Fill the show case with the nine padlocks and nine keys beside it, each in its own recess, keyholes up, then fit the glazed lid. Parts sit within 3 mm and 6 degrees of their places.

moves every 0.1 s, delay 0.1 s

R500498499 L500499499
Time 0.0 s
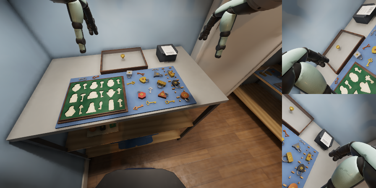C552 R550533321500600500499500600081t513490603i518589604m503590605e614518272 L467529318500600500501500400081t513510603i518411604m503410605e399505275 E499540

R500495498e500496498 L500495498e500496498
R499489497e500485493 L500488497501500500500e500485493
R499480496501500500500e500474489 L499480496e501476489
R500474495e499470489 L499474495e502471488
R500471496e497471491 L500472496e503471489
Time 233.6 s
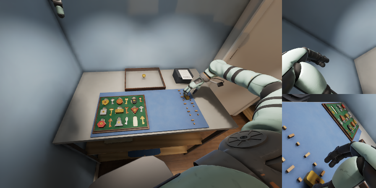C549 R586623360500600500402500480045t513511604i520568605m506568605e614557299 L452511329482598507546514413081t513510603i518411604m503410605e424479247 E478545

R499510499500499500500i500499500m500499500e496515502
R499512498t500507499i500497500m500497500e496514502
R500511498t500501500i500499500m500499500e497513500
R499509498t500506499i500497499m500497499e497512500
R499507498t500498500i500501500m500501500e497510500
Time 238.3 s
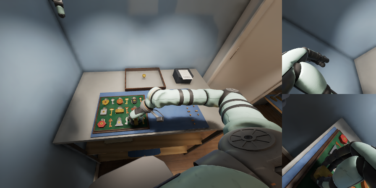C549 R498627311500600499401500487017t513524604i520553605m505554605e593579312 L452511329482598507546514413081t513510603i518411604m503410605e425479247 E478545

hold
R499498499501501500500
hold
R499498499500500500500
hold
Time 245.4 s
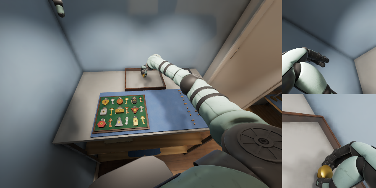C549 R512628411500600500456500590021t512522604i520555605m505555605e557572326 L453511329482598507546514413081t513510603i518411604m503410605e425479247 E478545

hold
hold
R500491498
R500484498
R499475498
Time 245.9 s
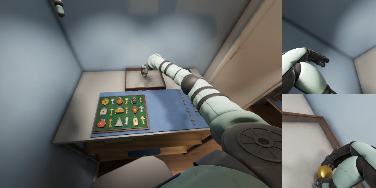C549 R512627411500600500456500590020t513522604i520554605m504555605e558572326 L453511329482598507546514413081t513510603i518411604m503410605e425479247 E478545

R499468496
R495466487
R491469477
R487479468
R483489461e518498497
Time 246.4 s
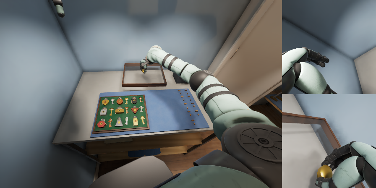C549 R509612404500600501456499590020t513522604i520554605m504555605e566568326 L453511329482598507546514413081t513510603i518411604m503410605e425479246 E478545

R481495458e514499497
R481497457
R481497458
R481498458
R481498457
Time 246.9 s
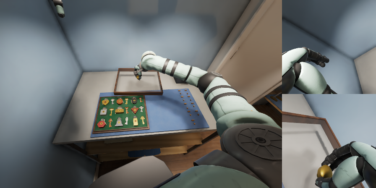C549 R500611385500600501456499590020t513522604i520554605m504555605e574568324 L453511329482598506546514413081t513510603i518411604m503410605e425479247 E478545

R481497457
R481498457
R480498458
R480498458
R481498457
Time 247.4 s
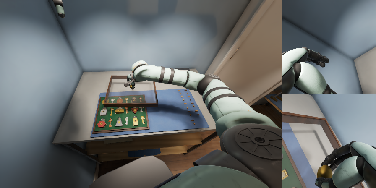C549 R489611361500600501456499590020t514522604i520554605m504555605e573570324 L453511329482598507546514413081t513510603i518411604m503410605e425479247 E478545

R481498458
R481498458
R482499459
R483501462
R487507472
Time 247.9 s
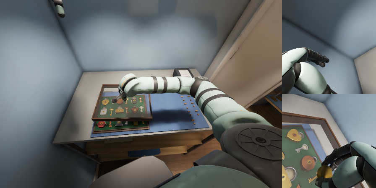C549 R479612339500600501456499590020t514522604i520554605m504555605e565574325 L453511329482598507546514413081t513510603i518411604m503410605e425479247 E478545

R492512482
R496512490
R499510496
Rt500518494i498490497m501491497
R501499499
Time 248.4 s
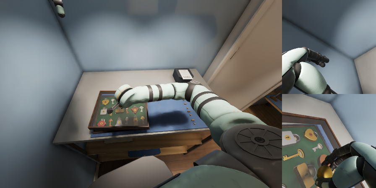C549 R476619332500600500456500590020t514522604i520554605m504555605e560579323 L453511329482598507546514413081t513510603i518411604m503410605e425479247 E478545

hold
hold
hold
hold
R500498499
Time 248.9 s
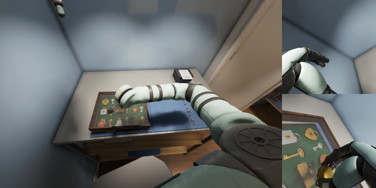C549 R476619333500600500456500590020t513522604i520554605m506556606e561579323 L453511329482598507546514413081t513510603i518411604m503410605e425479247 E478545

R499498500
hold
hold
R500497498
hold
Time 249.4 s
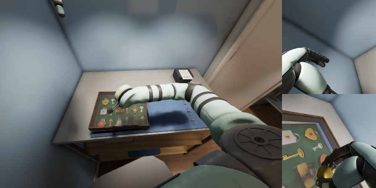C549 R476619333500600500456500590020t513522604i520554605m506556606e560579323 L453511329482598507546514413081t513510603i518411604m503410605e425479247 E478545

R500498498501499500500
R501499497502498499500
R501500497502498499500
R500502497502498499500
R500501497
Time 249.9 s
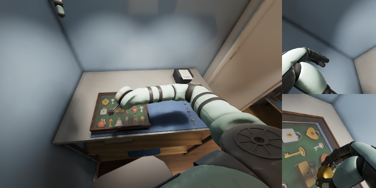C549 R476620332501600503454498589020t512522604i520554605m506556606e561580323 L453511329482598507546514413081t513510603i518411604m503410605e425479247 E478545

R500499498
hold
hold
R500497499500501501500t502518495
R500497499500501502500
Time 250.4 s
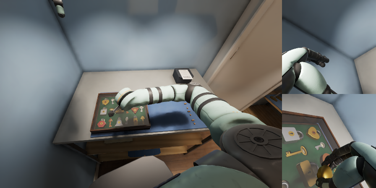C549 R476621332501600503453498588020t513522604i520554605m506556606e561581323 L453511329482598507546514413081t513510603i518411604m503410605e425479247 E478545

hold
R500497499
hold
hold
R500498499500499499500
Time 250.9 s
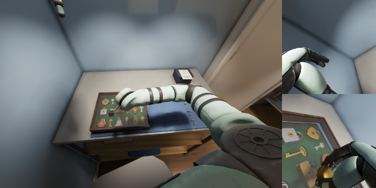C549 R476621332500600503454497589021t513522604i520554605m506555606e561581322 L453511329482598507546514413081t513510603i518411604m503410605e425479247 E478545

R499499499500498499500
R499500499500498499500
R500502499
R500503499
R500503498
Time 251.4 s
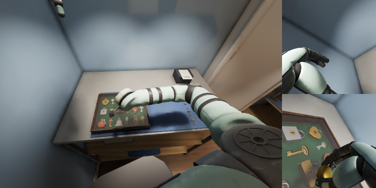C549 R476623332501600503452498588021t513522604i520554605m506555606e561581322 L453511329482598507546514413081t513510603i518411604m503410605e425479247 E478545

R500501498
hold
hold
R500497499
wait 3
R500499499t501511497i499494498m500494497
Rt500502500i500499500m500499500
Rt500499500i500501500m500501500
Rt500499500i500502500m500502500
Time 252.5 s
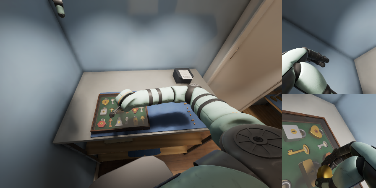C549 R476624333501600503452498588022t513521605i521555605m506556606e561582322 L453511329482598507546515413081t513510603i518411604m503410605e425479247 E478545

Rt500498500i500502500m500502500
Rt500498500i500502500m500502500
Rt500493500i500507500m500507500
Rt500495500m500506500
Rt500497500i499505500
hold
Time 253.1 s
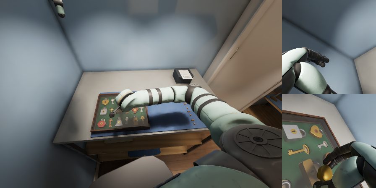C549 R476624333501600503452498588036t513514605i521563605m506563606e561582322 L453511329482598507546514413081t513510603i518411604m503410605e425479247 E478545

hold
Rt500501500
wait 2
R500491498t500496500i500504500m500503500
R501482498499500500500t500491500i500509500m500509500
R505472499t500489500i500511500m500511500
R512464500499500501500
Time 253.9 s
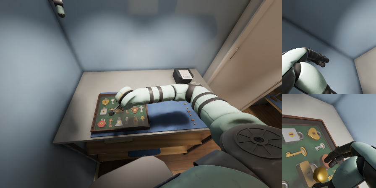C549 R476619332501600502452499588048t513510605i520570606m506570606e561580323 L453511329482598507546514413081t513510603i518411604m503410605e425479247 E478545

R530465502
R548471504499500500500
R557477504t500499500
R559482504
R551486504499500499500
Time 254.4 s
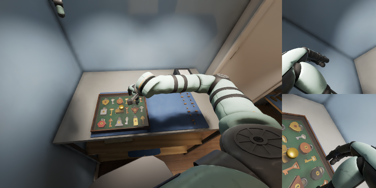C549 R495605334500600501452499588060t513503605i520575605m506576606e581569322 L453511329482598507546514413081t513510603i518411604m503410605e425479247 E478545

R541489503
R529492502
R518494501
R509496500
hold
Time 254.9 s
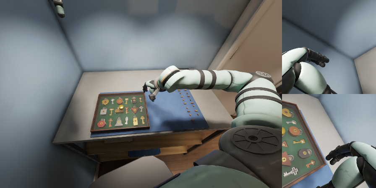C549 R515600336500600500451500587060t513503605i520575605m506576606e601558313 L452511329482598507546515413081t513510603i518411604m503410605e424479247 E478545

hold
hold
hold
hold
hold
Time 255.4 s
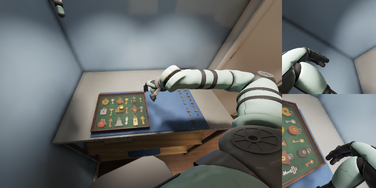C549 R516599336500600500452500588060t513503605i520575605m506576606e602557312 L452511329482598507546514413081t513510603i518411604m503410605e424479247 E478545

hold
hold
hold
hold
hold
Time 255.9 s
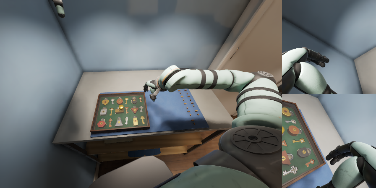C549 R516599336500600500452500588060t513503605i520575605m506576606e602557312 L452511329482598507546515413081t513510603i518411604m503410605e424479247 E478545

done
